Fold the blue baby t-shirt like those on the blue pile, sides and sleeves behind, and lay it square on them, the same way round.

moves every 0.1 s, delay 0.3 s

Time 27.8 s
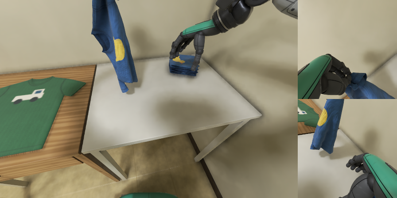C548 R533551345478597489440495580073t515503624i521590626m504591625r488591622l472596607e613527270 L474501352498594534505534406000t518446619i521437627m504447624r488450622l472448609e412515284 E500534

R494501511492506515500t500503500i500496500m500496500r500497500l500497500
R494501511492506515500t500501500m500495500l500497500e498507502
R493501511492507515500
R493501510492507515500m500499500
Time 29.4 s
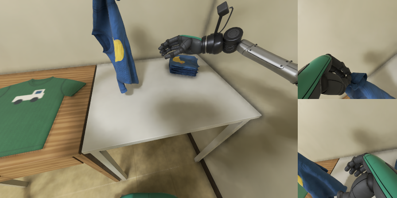C548 R519552362409536478477500597050t515514624i521579626m504580625r488580622l472582609e608546275 L474502352498594534505534406000t518446619i521437627m504447624r488450622l472448609e412515285 E500534

R500499500
hold
L500500500500503500500
L500500499500509500500
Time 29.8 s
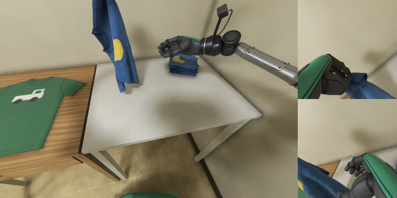C548 R519551362408534479478500597050t515514624i521579626m504580625r488580622l472582609e608545275 L474501352498594534505534406000t518446619i521437627m504447624r488450622l472448609e412515285 E500534

L499499498500514500500
L499499497500516500500
L499499497500515500500
L500500498500515499500
L500499498500515499500
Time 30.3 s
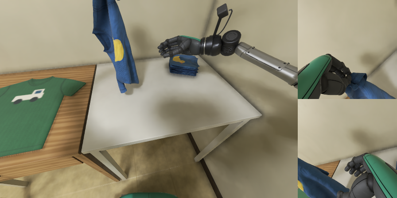C548 R519551362408534479478500597050t515514624i521579626m504580625r488580622l472582609e608545275 L474501351503594534491534406000t518446619i521437627m504447624r488450622l472448609e409518283 E500534

L500499498500515500500
L499499498500515500500
L499500498500515500500
L500500498500516499500
